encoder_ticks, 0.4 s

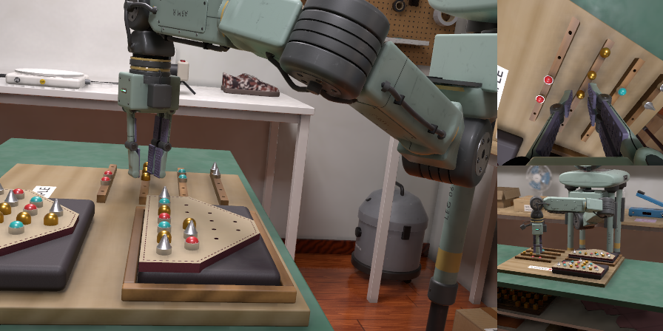R joints -44 111 81 103 67 93 1, 691 -95 54, 0 0 -100, -89 -46 0, 26. Torso joints 552. Camera 671 789 258, -16 -96 -21, -99 15 9
1552,3315,2975,3218,2812,3107,2058,26,552

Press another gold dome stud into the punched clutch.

1552,3313,2978,3220,2815,3104,2057,0,552
